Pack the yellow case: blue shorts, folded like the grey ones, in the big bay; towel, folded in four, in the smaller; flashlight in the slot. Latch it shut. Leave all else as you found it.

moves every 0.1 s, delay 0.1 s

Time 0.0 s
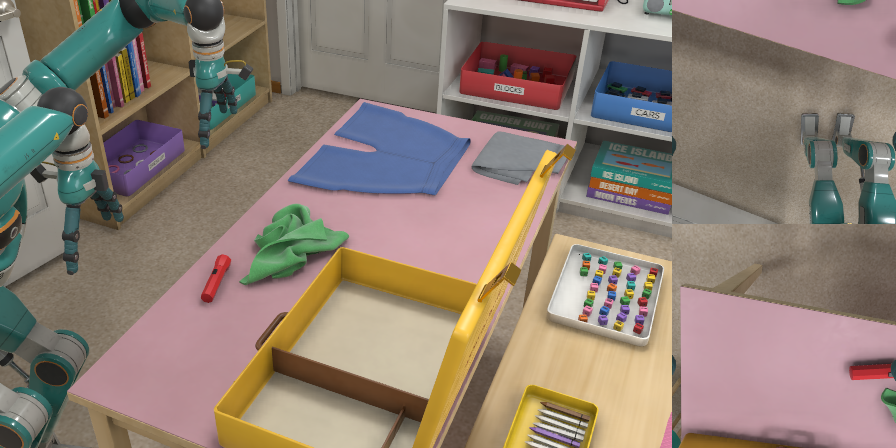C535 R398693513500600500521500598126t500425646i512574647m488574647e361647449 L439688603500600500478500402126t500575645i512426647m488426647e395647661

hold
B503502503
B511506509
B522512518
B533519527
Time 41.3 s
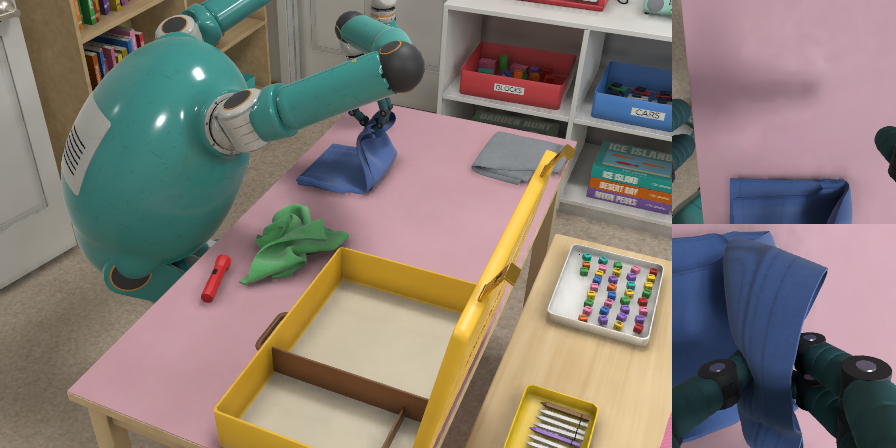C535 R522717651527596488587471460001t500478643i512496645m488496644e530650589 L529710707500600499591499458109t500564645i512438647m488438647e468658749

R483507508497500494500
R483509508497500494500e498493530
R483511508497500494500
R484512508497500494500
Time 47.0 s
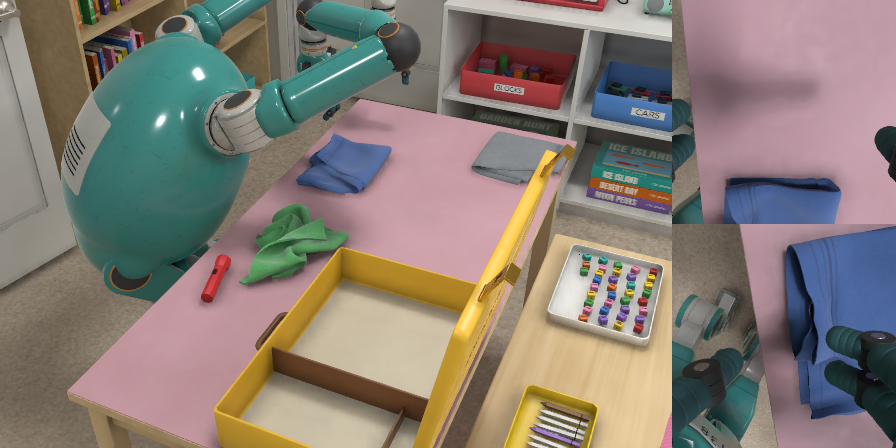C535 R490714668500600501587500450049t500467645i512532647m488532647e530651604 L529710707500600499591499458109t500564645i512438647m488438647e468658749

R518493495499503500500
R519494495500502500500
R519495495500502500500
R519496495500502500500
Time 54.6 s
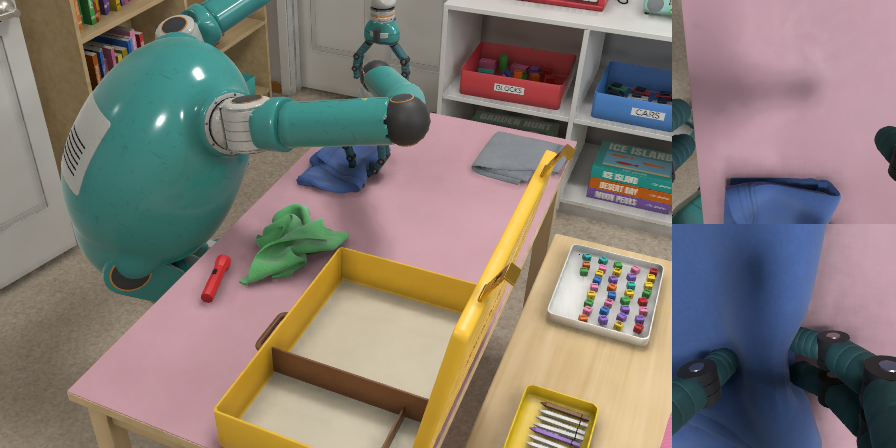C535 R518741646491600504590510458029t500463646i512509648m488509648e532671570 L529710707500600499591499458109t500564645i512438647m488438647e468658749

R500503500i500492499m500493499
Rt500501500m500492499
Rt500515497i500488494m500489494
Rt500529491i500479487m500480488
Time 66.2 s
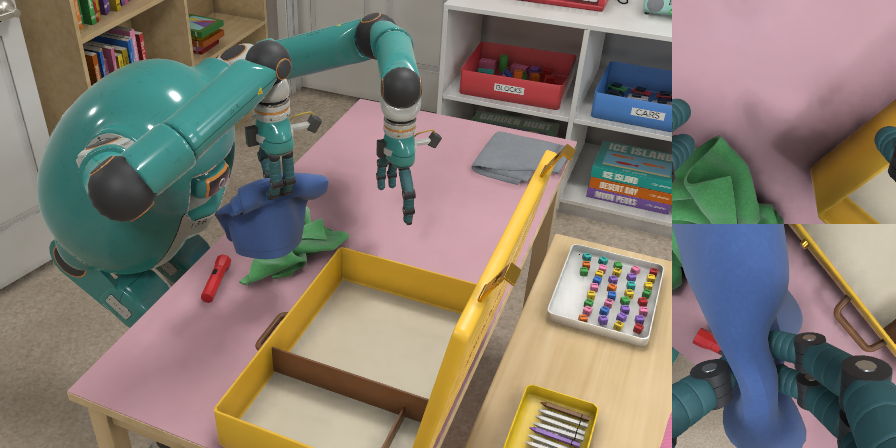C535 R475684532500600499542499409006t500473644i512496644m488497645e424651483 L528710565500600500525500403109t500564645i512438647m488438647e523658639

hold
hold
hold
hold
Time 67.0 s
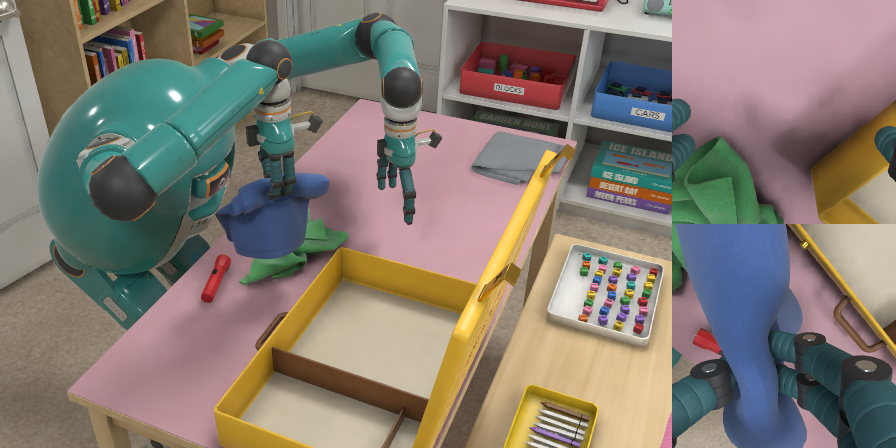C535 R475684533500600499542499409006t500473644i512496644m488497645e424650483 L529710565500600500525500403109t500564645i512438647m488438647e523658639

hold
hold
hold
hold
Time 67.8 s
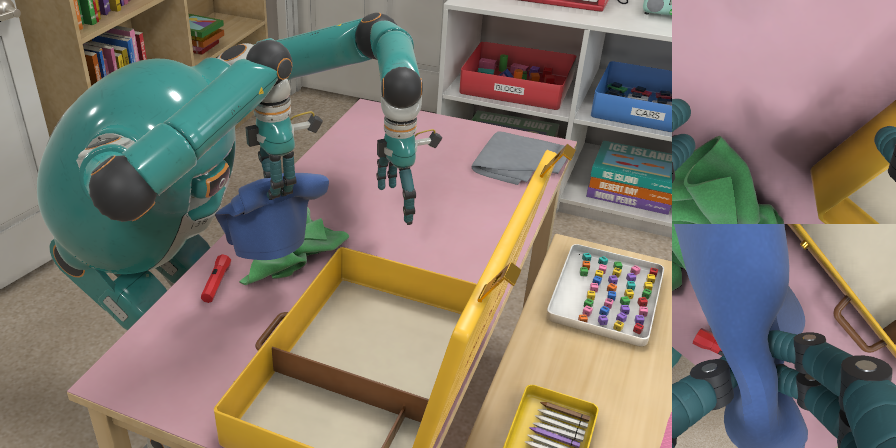C535 R475684533500600499542499409006t500473644i512496644m488497645e424651483 L529710565500600500525500403109t500564645i512438647m488438647e523658639

hold
hold
hold
hold
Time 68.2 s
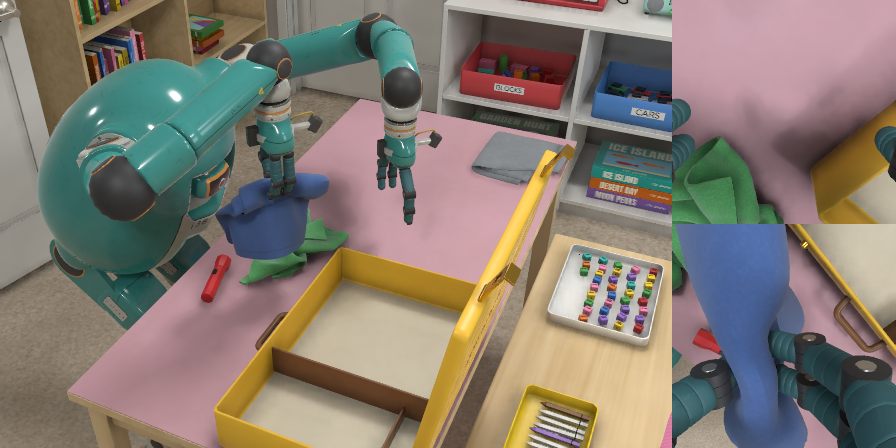C535 R475684533500600499542499409006t500473644i512496644m488497645e424651483 L529710565500600500525500403109t500564645i512438647m488438647e523658639

hold
hold
R500501498500497500500
R500502496501493500500
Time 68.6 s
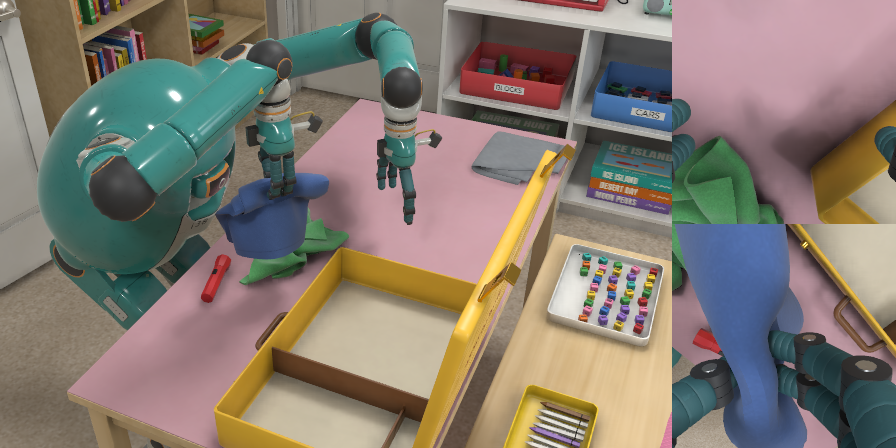C535 R475684533500600499542499409006t500473644i512496644m488497645e424651483 L529710565500600500525500403109t500564645i512438647m488438647e523658639

R500503494501491501500
R500503494501491501500
R501504494501490501500
R502504493501490501500
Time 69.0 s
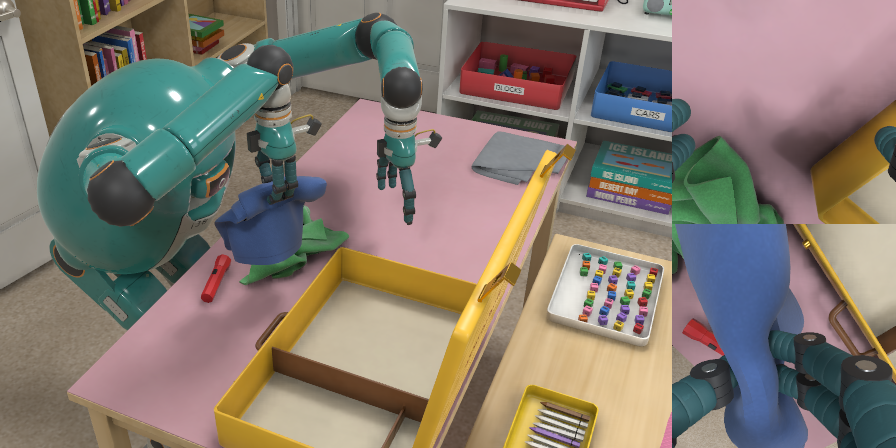C535 R475686531499600500552501415006t500473644i512496644m488497645e423652482 L529710565500600500525500403109t500564645i512438647m488438647e523658639

R503505493501489501500
R503506493501488501500
R504506492501488500500
R505507492501488500500
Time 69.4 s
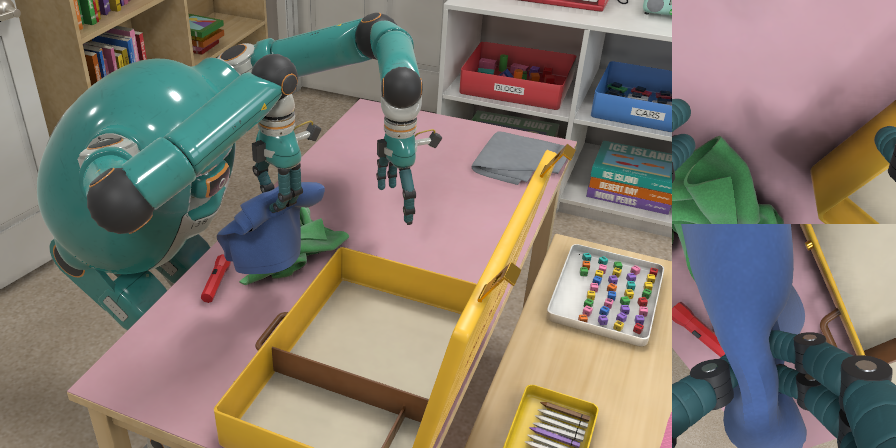C535 R476688528498600502566503425007t500473644i512496644m488496644e423655481 L529710565500600500525500403109t500564645i512438647m488438647e523658639

R505507492501487501500
R505508492501487501500
R506508492501487501500
R507509492501489502500
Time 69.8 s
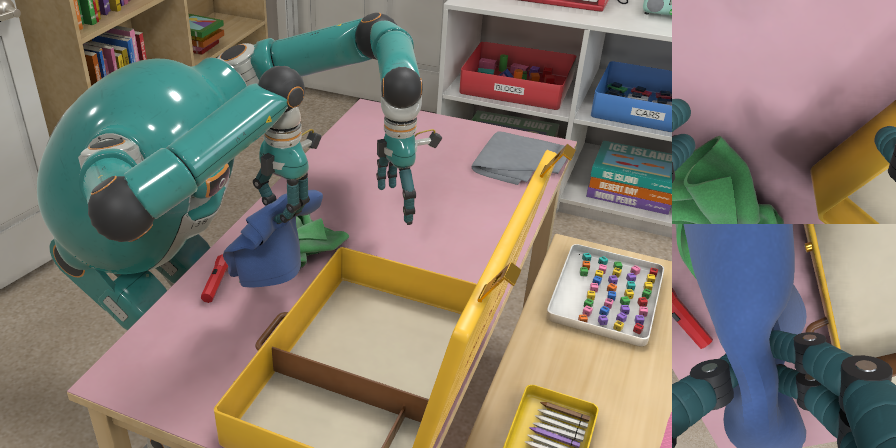C535 R478692524496600503580505440006t500473644i512496644m488496644e423658480 L529710565500600500525500403109t500564645i512438647m488438647e523658639

R509511491501492503500
R510513490502494503500t500532486
R512513490502495503500
R514514490502495503500
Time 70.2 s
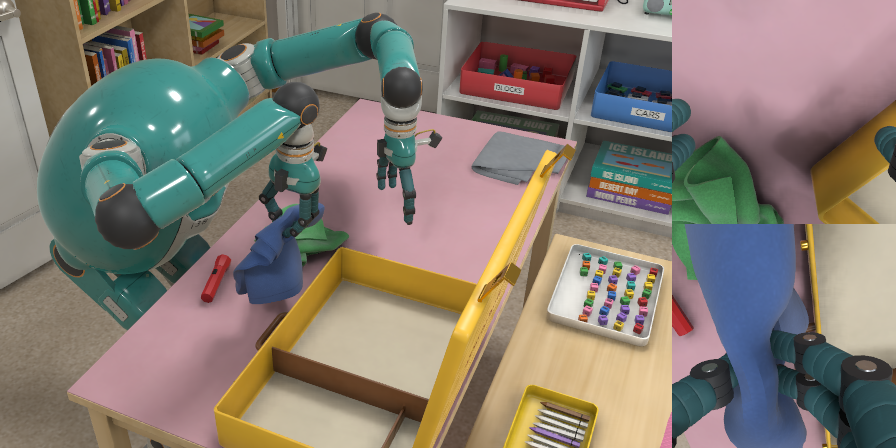C535 R482696520493600504586509449006t500473644i512496644m488496644e425661480 L529710565500600500525500403109t500564645i512438647m488438647e523658639

R516515490501495503500
R516515490501496504500e513504504
R517514491502496504500e512501505
R517512490502496503500e511497506
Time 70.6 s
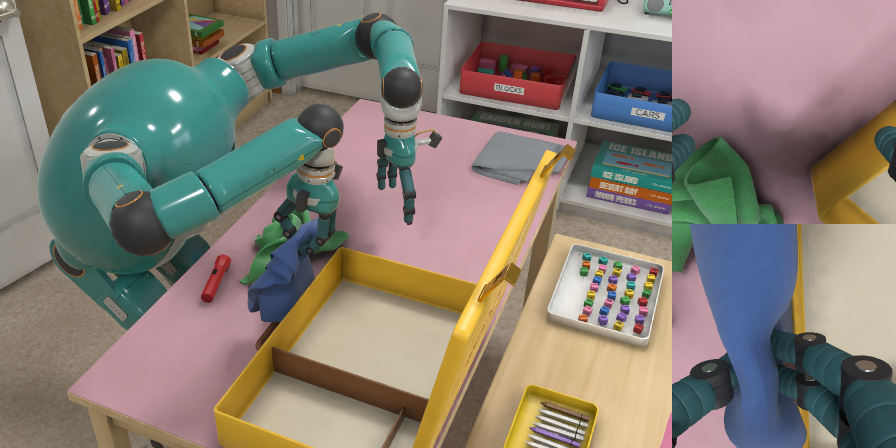C535 R489703516486599506588515456006t500473644i512496644m488496644e431664481 L529710565500600500525500403109t500564645i512438647m488438647e523658639

R518510490501497502500
R518508490501499502500
R519509491501500502500
R520508491501500502500
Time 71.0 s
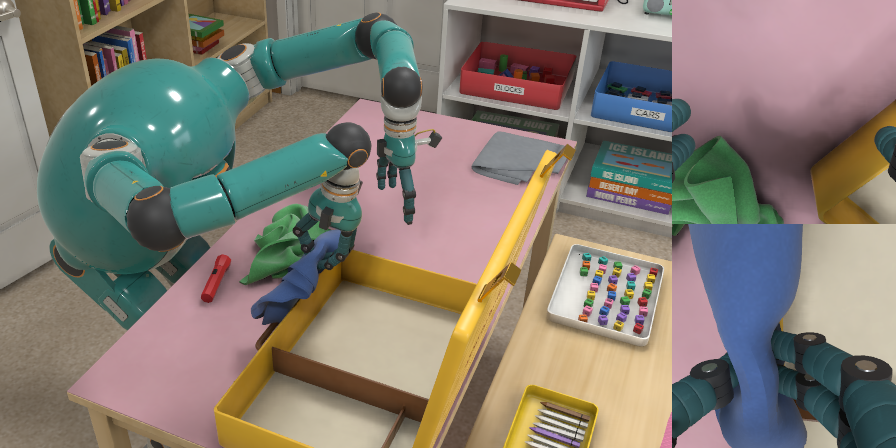C535 R497708512482598508589520459006t500473644i512496644m488496644e438665484 L529710565500600500525500403109t500564645i512438647m488438647e523658639

R520508491501500502500e517500510
R519508491501499502500e517495512
R519507491
R518509492
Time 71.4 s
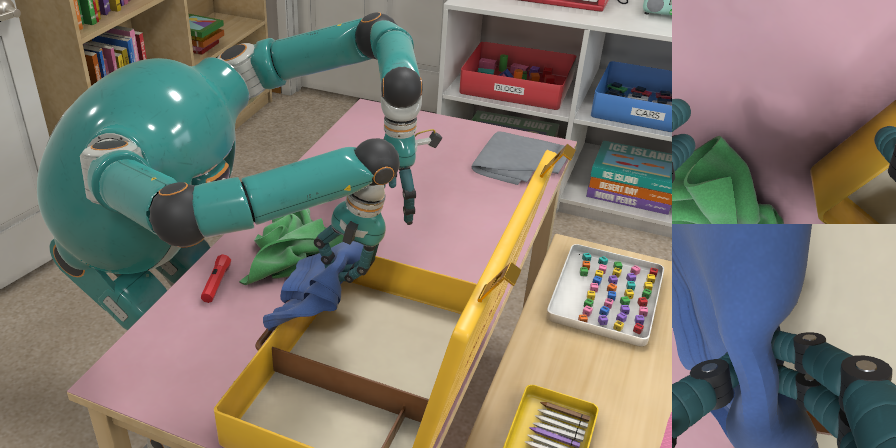C535 R505711508479597510589524460006t500473644i512496644m488496644e445665489 L529710565500600500525500403109t500564645i512438647m488438647e523658639

R517511492499500499500
R516512492498500498500
R516512492498500497500
R515512493
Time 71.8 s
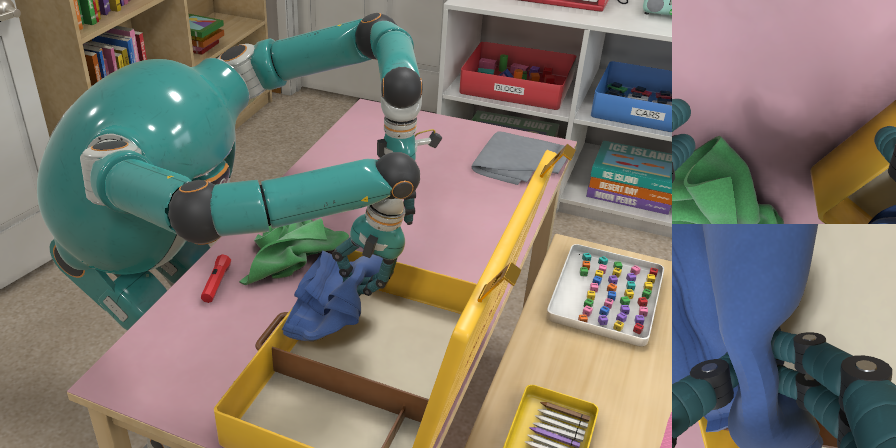C535 R512715505480598509589522459006t500473644i512496644m488496644e449667491 L529710565500600500525500403109t500564645i512438647m488438647e523658639

R514513493499500498500
R514513494499500497500
R513513494498500497500
R513513494498499497500
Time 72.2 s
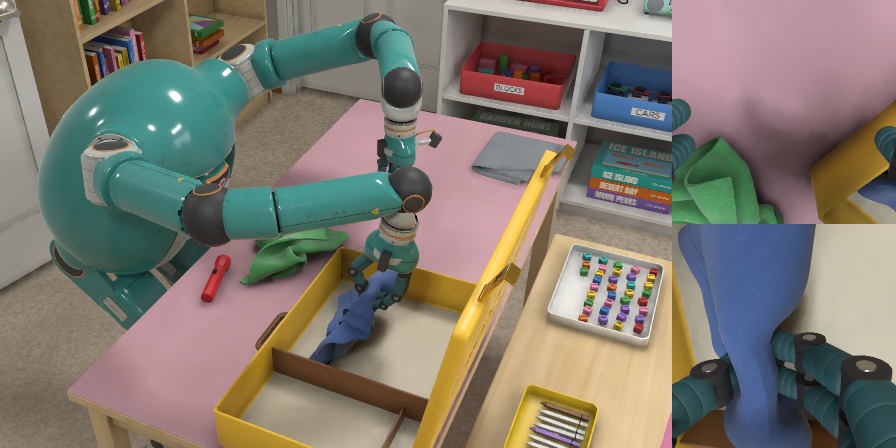C535 R518721502483598508589518459006t500473644i512496644m488496644e453670494 L529710565500600500525500403109t500564645i512438647m488438647e523658639

R512513494498499497500
R511513495499500497500
R510513495499500497500
R510512495499500497500
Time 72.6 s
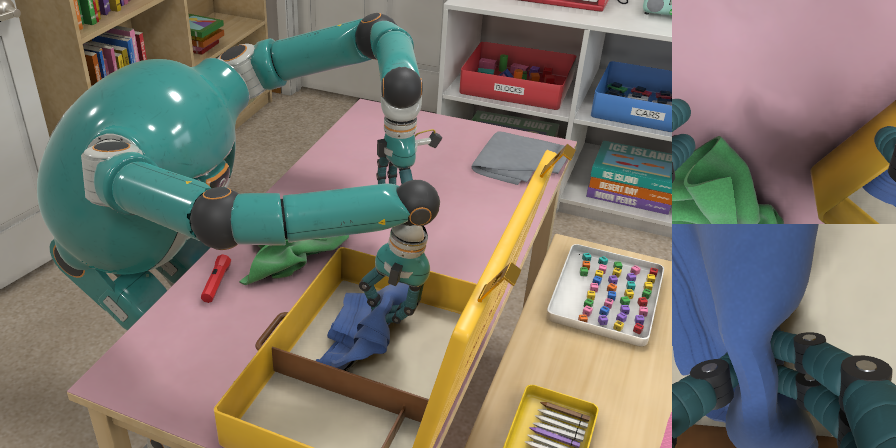C535 R523727500487599506590514459006t500473644i512496644m488496644e455673495 L529710565500600500525500403109t500564645i512438647m488438647e523658639

R510511496499500497500
R510511496e507503506
R509511496
R508511496499499499500
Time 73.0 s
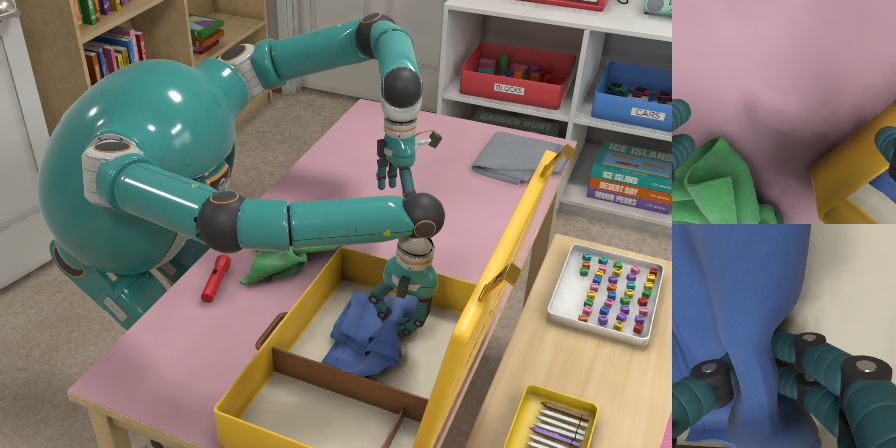C535 R528732498491599505590510458006t500473644i512496644m488496644e458675497 L529710565500600500525500403109t500564645i512438647m488438647e523658639

R507511496
R506509496499500499500
R504505498
hold
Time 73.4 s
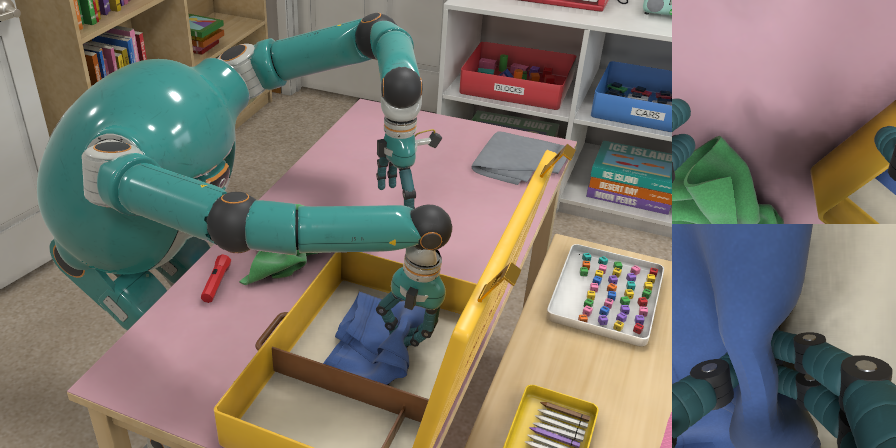C535 R531737496492600504591509459006t500473644i512496644m488496644e461678500 L529710565500600500525500403109t500564645i512438647m488438647e523658639

R500500500
hold
Rt500531487i500479487m500479487
Rt500522492i500493494m500493494 L499499503500499500500
Rt500503500i500521502m500521502 L498499505500498500500
R501500500t500489501i500538502m500540502 L498498507500498500500
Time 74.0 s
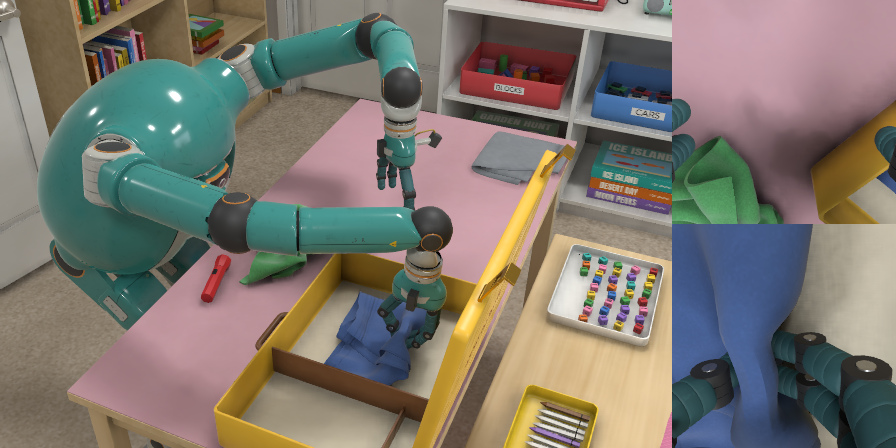C535 R531737496492600503591508459007t500473644i512497645m488497644e461678500 L528710566500600500526500403109t500564645i512438647m488438647e523658640

Rt500484502i500534501m500537501 L498498508500498500500
R501500499t500485502i500529500m500529500 L497498508500498500500
R501500499t500494501i500514500m500512500 L497498508500497500500
R501499500i500506500m500504500 L497498509500497500500
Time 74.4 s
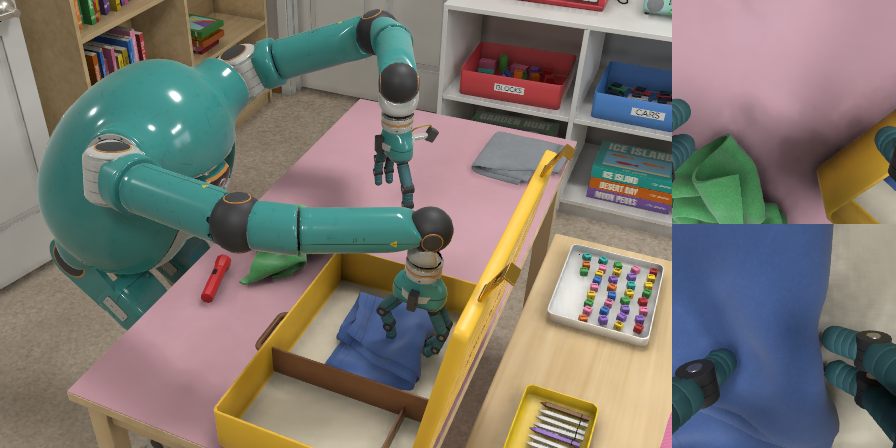C535 R531737496492600503591508459061t500460646i512537647m488538647e461678501 L527709569500600500529500404109t500564645i512438647m488438647e523657644

R501499500m500499500 L497498509500497500500
R502499500m500499500 L496498510500497500500
R502499500i500499500 L496498510500497500500
R501498500 L496498510500497501500
